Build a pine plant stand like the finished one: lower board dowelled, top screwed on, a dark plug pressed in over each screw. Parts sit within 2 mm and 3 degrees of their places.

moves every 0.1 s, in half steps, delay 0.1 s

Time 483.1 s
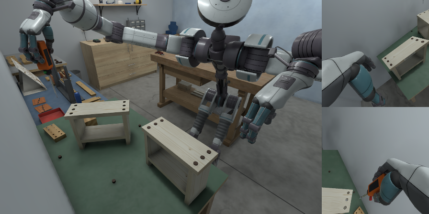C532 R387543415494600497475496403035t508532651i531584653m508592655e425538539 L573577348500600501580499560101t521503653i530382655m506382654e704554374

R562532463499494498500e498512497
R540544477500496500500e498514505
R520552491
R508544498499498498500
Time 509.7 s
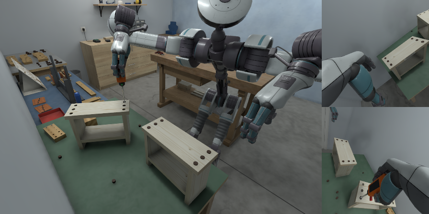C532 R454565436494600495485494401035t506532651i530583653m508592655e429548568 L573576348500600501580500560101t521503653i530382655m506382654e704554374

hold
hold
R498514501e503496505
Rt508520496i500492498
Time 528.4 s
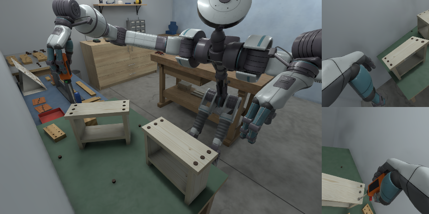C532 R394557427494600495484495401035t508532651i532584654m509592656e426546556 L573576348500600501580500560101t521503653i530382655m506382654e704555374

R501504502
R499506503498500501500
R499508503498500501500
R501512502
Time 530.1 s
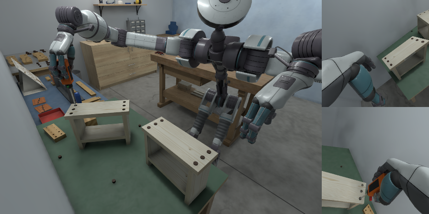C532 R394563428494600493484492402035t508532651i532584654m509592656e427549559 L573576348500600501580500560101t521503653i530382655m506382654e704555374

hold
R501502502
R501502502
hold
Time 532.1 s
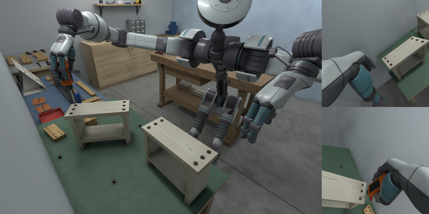C532 R394565428493599492485491402035t505532651i532583654m509592656e427549560 L573576348500600501580500560101t521503653i530382655m506382654e704555374

hold
R496516500
hold
R497516499
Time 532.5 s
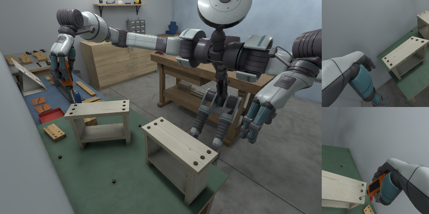C532 R394565428493599492485491402035t505532651i532583654m509592656e427550560 L573576348500600501580500560101t521503653i530382655m506382654e704555374

hold
hold
R498516501
hold
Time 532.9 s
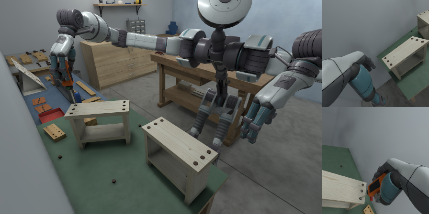C532 R394565428493599492485491402035t505533651i532583654m509593656e427550560 L573576348500600501580500560101t521503653i530382655m506382654e704555374

R496518500
hold
hold
hold
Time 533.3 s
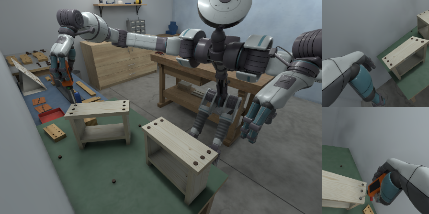C532 R394565428493599492485491402034t505533650i532583654m509593656e427550560 L573576348500600501580500560101t521503653i530382655m506382654e704555374

hold
hold
R498516501
hold
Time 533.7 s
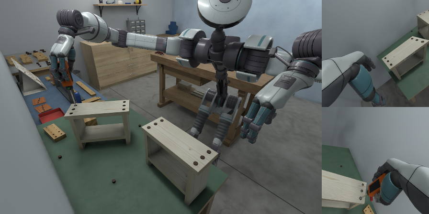C532 R394566428493599492485491402034t504533650i532583654m509593656e427550560 L573576348500600501580500560101t521503653i530382655m506382654e704555374

hold
hold
hold
hold
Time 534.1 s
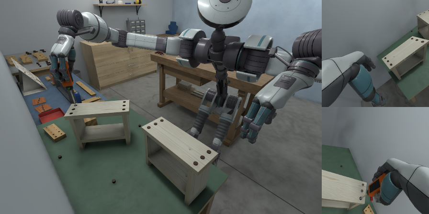C532 R394566428493599492485491402034t504533650i532583654m509593656e427550560 L573576348500600501580500560101t521503653i530382655m506382654e704555374

hold
hold
R497516499
hold
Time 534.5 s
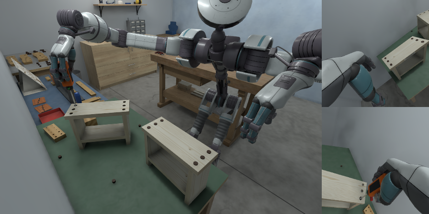C532 R394566428493599492485491402034t504533650i532583654m509593656e427550560 L573576348500600501580500560101t521503653i530382655m506382654e704555374

R497518502
R497518502
hold
R497518499t508518497i499492498m498488497
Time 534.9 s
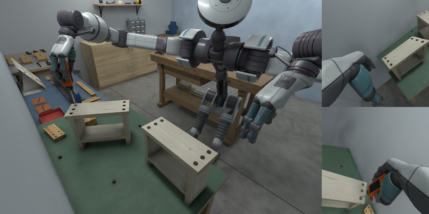C532 R394566428493599492485491402034t504533650i532582654m509593656e427550560 L573576348500600501580500560101t521503653i530382655m506382654e704555374

Re499498503
R497520499
hold
hold
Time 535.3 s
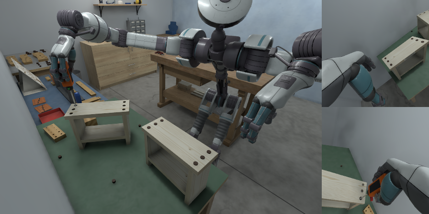C532 R394566428493599492485491402034t504532650i531582653m508593655e427549560 L573576348500600501580500560101t521503653i530382655m506382654e704554374

R496520500
hold
R496520500
hold
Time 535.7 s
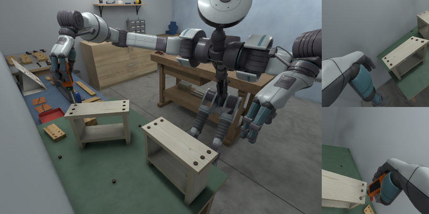C532 R394566428493599492485491402034t504532650i531582653m508593655e427550560 L573576348500600501580500560101t521503653i530382655m506382654e704554374

hold
R496522500
hold
hold
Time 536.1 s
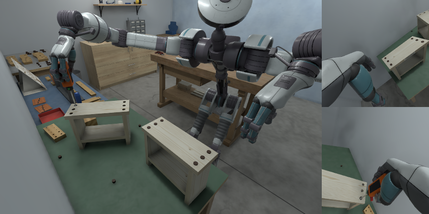C532 R394567428493599492485491402034t503532650i531582653m508593655e427550560 L573576348500600501580500560101t521503653i530382655m506382654e704554374

hold
R497522499
hold
Rt510519497i499492498
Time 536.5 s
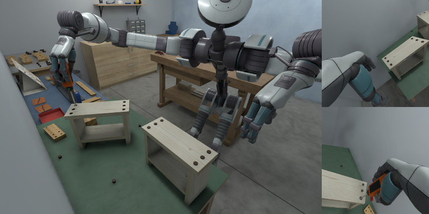C532 R394567428493599492485491402034t503532650i531582653m508593655e427550560 L573576348500600501580500560101t521503653i530382655m506382654e704554374

R496522500
hold
R496522500
R496524500
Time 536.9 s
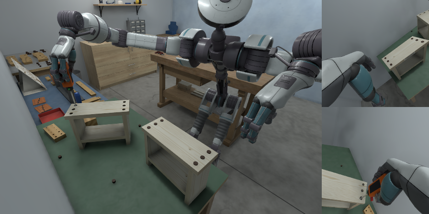C532 R394567428493599492485491402034t503532650i531582653m508593655e427550560 L573576349500600501580500560101t521503653i530382655m506382654e704554374

hold
hold
R496524500t519521497m498488497
hold
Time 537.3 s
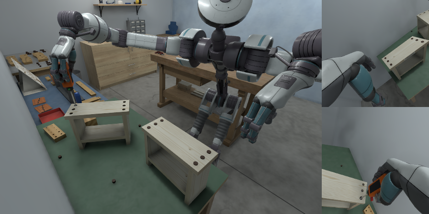C532 R394567428493599492485491402034t504532650i531582653m508592655e427550561 L573576349500600501580500560101t521503653i530382655m506382654e704554374

R496524500
hold
R495526498502502499500
hold
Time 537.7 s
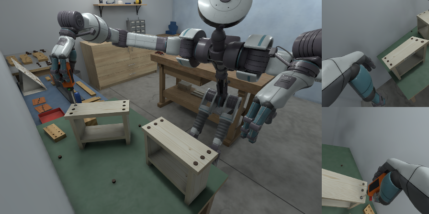C532 R394567428493599493485492401035t509532651i531584654m507592655e427550560 L573576349500600501580500560101t521503653i530382655m506382654e704554374

hold
R495526498
hold
R495526498
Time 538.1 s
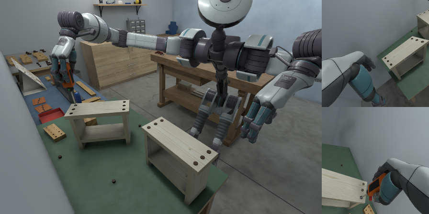C532 R394567428492599493485492401035t509532651i531584654m507592655e427550560 L573576349500600501580500560101t521503653i530382655m506382654e704554374

hold
R497526499
hold
R495528498
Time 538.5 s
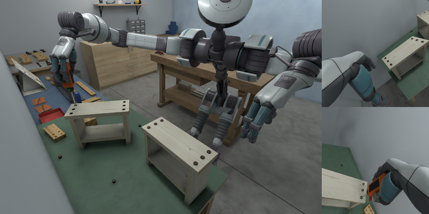C532 R394568428492599493486492401035t509532651i531584654m507592655e427550561 L573576349500600501580500560101t521503653i530382655m506382654e704554374

hold
hold
R495528498
hold
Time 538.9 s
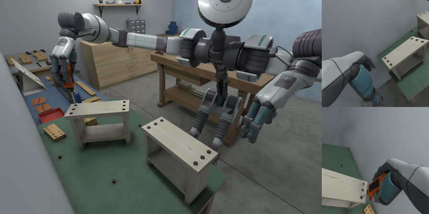C532 R394568428492599493486492401035t509532651i531584654m507592655e427550561 L573576349500600501580500560101t521503653i530382655m506382654e704554374

R495528498
R495530498
hold
R495532498
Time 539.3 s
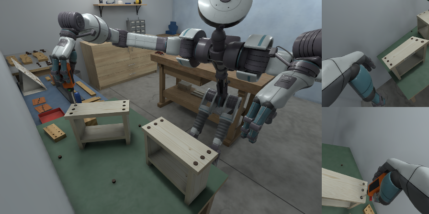C532 R394568428492599493486492401035t509532651i531584654m507592655e427550561 L573576349500600501580500560101t521503653i530382655m506382654e704554374

R493532499
R493534499
hold
R495534498
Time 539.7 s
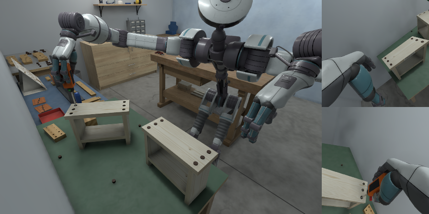C532 R394568428492599492486491401035t509532651i531584654m507592655e427550561 L573576349499600501580500560101t521503653i530382655m506382654e704554374

hold
R493534499
hold
hold
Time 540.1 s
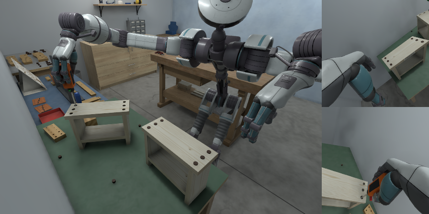C532 R394569428492599492486491401035t508532651i531584654m507592655e427550561 L573576349499600501580500560101t521503653i530382655m506382654e704554374

hold
hold
hold
hold
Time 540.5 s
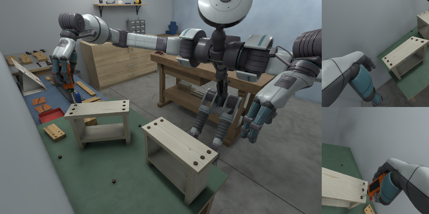C532 R394569428492599492486491401035t507532651i531583653m508592655e427551561 L573576349500600501580500560101t521503653i530382655m506382654e704554374

hold
hold
R493528499
R493522499
R494516497
